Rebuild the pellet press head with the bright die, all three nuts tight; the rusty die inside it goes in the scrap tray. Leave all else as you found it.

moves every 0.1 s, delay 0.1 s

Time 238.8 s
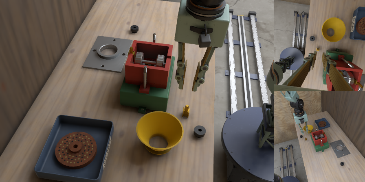C546 R542653402499600501402499520028e589463426

R503529498
R501513500
R500505500
hold
hold
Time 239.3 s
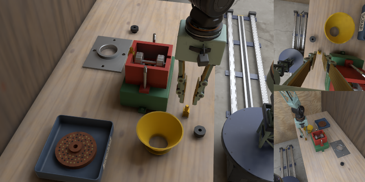C546 R543661402500600500402500520028e583468423

R500506500
R500513500
R500520500
R500521500
R500516500
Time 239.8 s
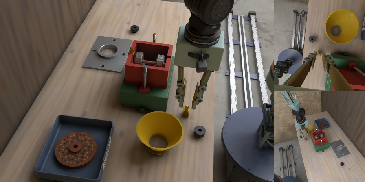C546 R543668402500600500402500520028e578473421

R500511500
hold
R500501500
R500500500
R500500500500500500472
hold
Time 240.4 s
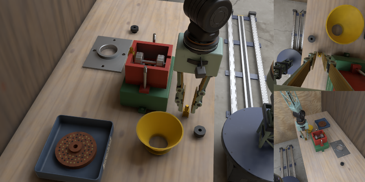C546 R543671402500600500402500520028e576475420

hold
hold
hold
hold
hold
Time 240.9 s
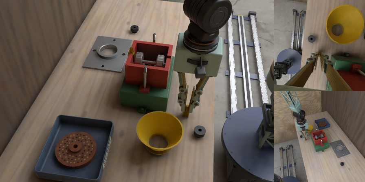C546 R543671402500600500402500520011e576475420

hold
R500491500
R499479501
R498463504
R497452507
R494446514
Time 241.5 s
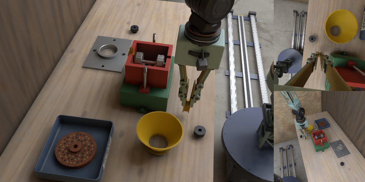C546 R542660403500600499402500520011e586465426

R491446521
R487449528
R484453534
R480462540
R479473543
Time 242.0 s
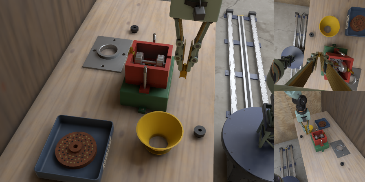C546 R536632417500600498402500520011e600451445

R482489538502500500500
R486504530
R491515517
R496517507
R499512501
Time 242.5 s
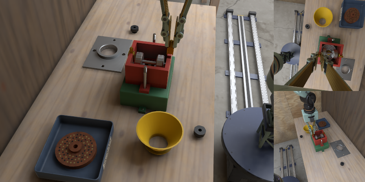C546 R528631432501600499402501520011e595452451

hold
hold
hold
R500502501
R501503501
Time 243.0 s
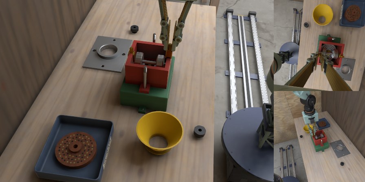C546 R528633432500600500402500520011e595453451

R500503500
R500502500
R500503500
R500503500
hold
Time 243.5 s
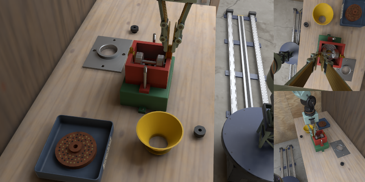C546 R528635432500600500402500520011e594453450

hold
hold
R500507500
R500514500
R500516500
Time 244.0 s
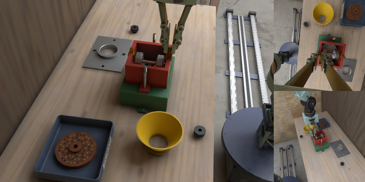C546 R528638432500600500402500520011e591455450

R501511500
R500505500
hold
hold
R500500500500500500513
hold
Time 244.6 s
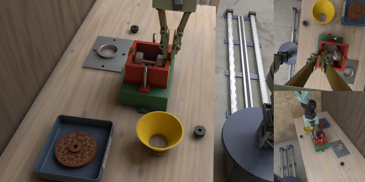C546 R528641432500600500402500520011e589456449

hold
hold
hold
hold
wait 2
R500490500
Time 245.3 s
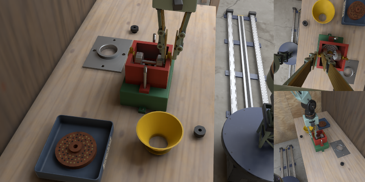C546 R528641432500600500402500520024e589456449

R499479501500499500500
R494471506500498500500
R486473512500496500500
R473483525500491499500
R461494537500486500500
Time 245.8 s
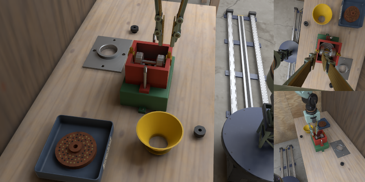C546 R522628438500600500401500512024e594452455

R453507544500484500500
R453514544501483500500
R453521544501483501500
R455526543501484502500
R458529541501484502500
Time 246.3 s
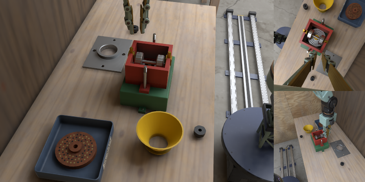C546 R497636461502600498402501481024e575464467

R458532539502483502540
R461537537502484502540
R464540534501484503540
R470546529501485503540
R476547523501486503540
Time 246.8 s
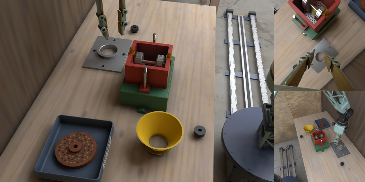C546 R477656479502600498412501453064e554484477

R485539514502491503540
R494527506502496503532
R499513501
R500506501
R500500500500500501500
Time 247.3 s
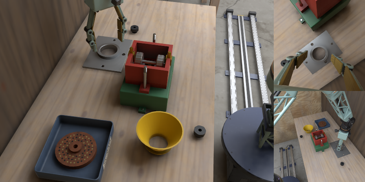C546 R473669483500600500416500445110e547492479

hold
hold
R500506501
R500511501
R500516501
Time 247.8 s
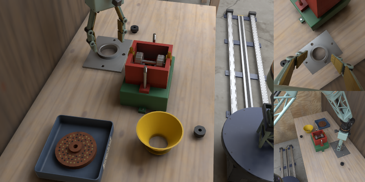C546 R473671483500600500417500445110e546494480

R500516500
R500514500
R500509500
R500503500
hold
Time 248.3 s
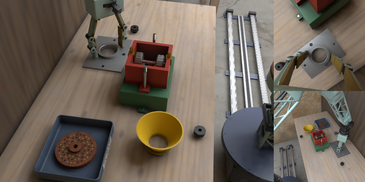C546 R473677483500600500417500445110e544497480

hold
R500500500500500500467
hold
hold
hold
hold
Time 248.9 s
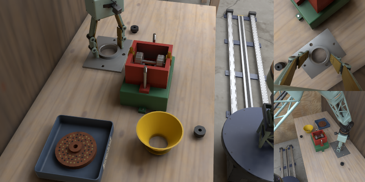C546 R473677483500600500417500445094e543498480

hold
hold
hold
R500490500
R500477500
R500459500
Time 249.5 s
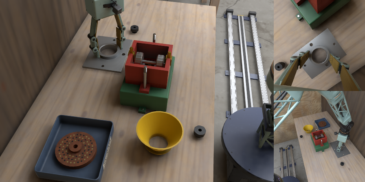C546 R473675483500600500417500445093e545495480

R500445500
R500437500
R500437500
R500446499
R504455495
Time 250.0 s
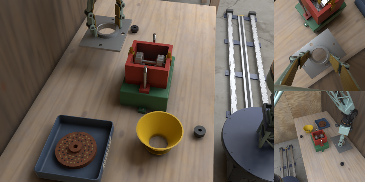C546 R473645483500600500417500445093e560478479

R513464484
R524468471
R532475460
R537481455
R539487453
